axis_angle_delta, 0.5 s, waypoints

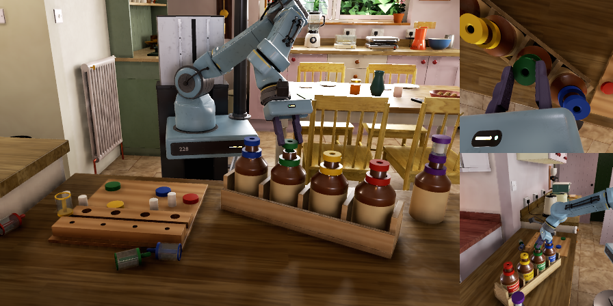R 659 166 194, 56 8 -83, 15 -99 1, 31. Base. Camera 1453 -63 464, -93 13 -35, 13 99 1

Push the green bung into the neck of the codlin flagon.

position: 0.0 0.0 -1.5; rotation: 0.21 -0.90 0.38 0.2; gripper: 2.4
base: 0.0 0.0 0.0
